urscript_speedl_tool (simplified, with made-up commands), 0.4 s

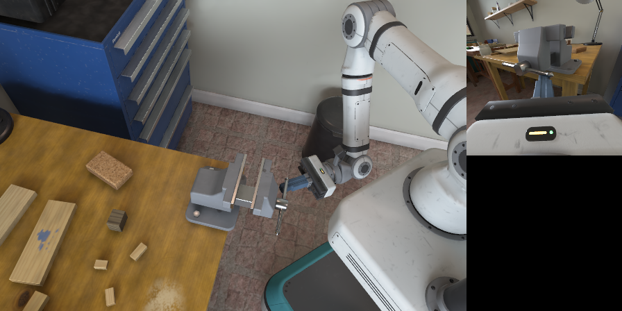R 174 792 470, -93 -1 -37, -37 -1 93, 0. Camera 823, 4 81 58, 100 -5 0

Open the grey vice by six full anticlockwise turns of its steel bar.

speedl(in_tool([-0.003, 0.005, -0.024, -0.01, -0.01, 0.00]), a=5)
rq_move(255)
